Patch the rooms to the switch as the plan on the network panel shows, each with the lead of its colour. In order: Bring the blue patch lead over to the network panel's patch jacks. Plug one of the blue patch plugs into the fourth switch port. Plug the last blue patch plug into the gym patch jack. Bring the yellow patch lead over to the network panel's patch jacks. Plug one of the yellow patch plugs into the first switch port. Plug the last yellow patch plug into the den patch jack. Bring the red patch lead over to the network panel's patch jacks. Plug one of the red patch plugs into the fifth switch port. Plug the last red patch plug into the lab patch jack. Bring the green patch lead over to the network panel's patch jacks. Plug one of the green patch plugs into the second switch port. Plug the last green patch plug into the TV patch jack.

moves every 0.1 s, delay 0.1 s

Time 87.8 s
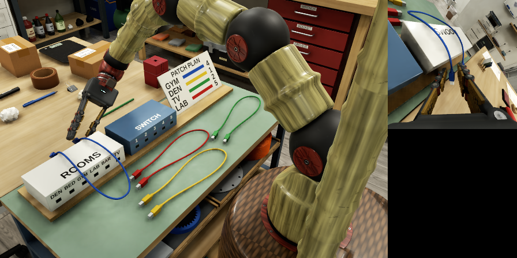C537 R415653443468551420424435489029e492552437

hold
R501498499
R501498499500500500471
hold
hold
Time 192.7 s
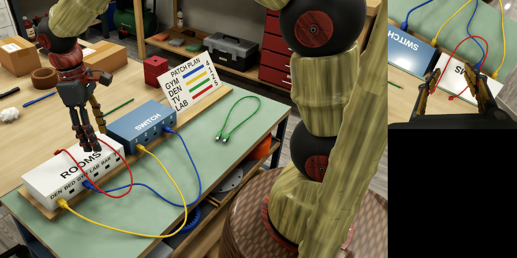C537 R434637426515599496480499402067e502508388

R472502541499531496500
R475503536499528497500
R478504532499524497500
R484504523499518499500
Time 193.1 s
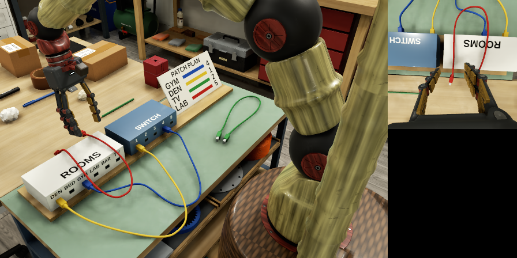C537 R422639442518597487441500419067e490521402

R490502515499512500500
R496499507
hold
R501499500500500500500
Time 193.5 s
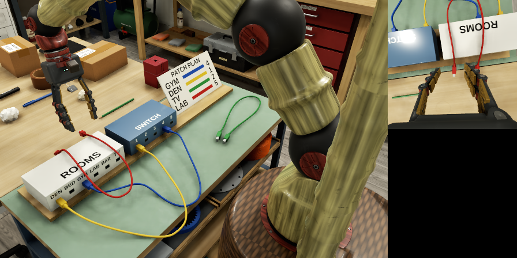C537 R418640448517597483430500429067e486527408

hold
hold
R503498501497502505493
R506498502493505512473
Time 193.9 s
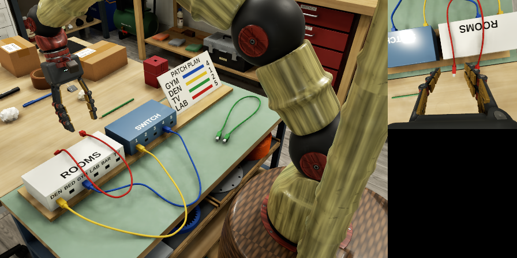C537 R418640448517597482430500429067e486528408

R509498503486510522500
R511499504480513529463
R513502506475515531500
R513506506471515531500
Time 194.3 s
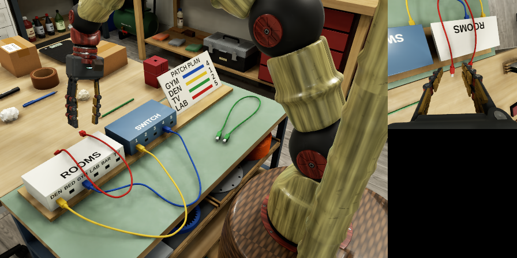C537 R421640449484591462426463444049e497523414

R511511506468515527500
R511513506468515523500
R508510505474512518500
R507506502482509512500
